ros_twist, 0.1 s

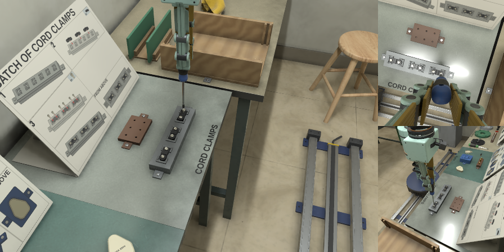R 622 -678 220, 0 0 -100, 13 -99 0, 32. Camera 394 28 726, 21 -67 -71, -96 -29 0

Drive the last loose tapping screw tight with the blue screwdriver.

twist: {linear: {x: 0.000, y: -0.003, z: -0.006}, angular: {x: 0.01, y: 0.00, z: 1.56}}
gripper: {position: 0.000}
